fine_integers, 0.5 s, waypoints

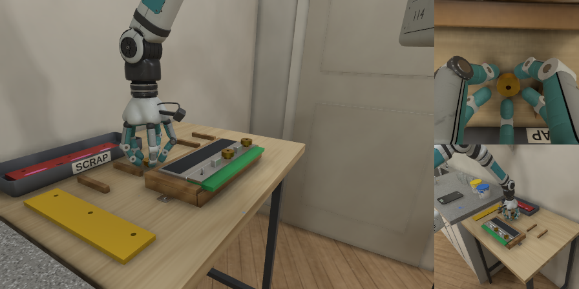R 640 -144 23, -1 0 -100, 95 31 -1, 41, tips 0 -28 146, 27 -9 147, 17 24 147, -17 24 146, -27 -9 146. Base. Camera 367 396 258, 18 -93 -32, -98 -20 3
64007,-14424,2305,-18383,-25401,101,4149,0,-2841,14622,2739,-880,14666,1689,2362,14650,-1656,2355,14627,-2737,-905,14620,0,0,0

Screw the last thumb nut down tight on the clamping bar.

64025,-14330,1912,-18391,-25413,93,3324,0,-2441,14622,2239,-780,14666,1389,1962,14650,-1356,1855,14627,-2137,-705,14620,-4,-1,0
